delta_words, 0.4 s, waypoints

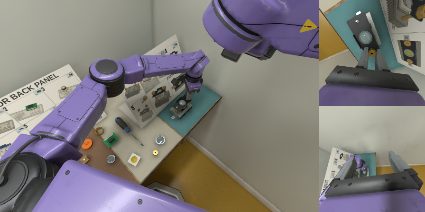R 201 208 319, 48 62 62, 79 0 -62, 94. L 145 575 454, 0 100 1, -20 -1 98, 23. Base. Head 18 56. Camera 675, 0 83 56, 100 0 0

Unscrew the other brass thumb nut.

R right 0 L down 1 cw 1 close 10 B500500500
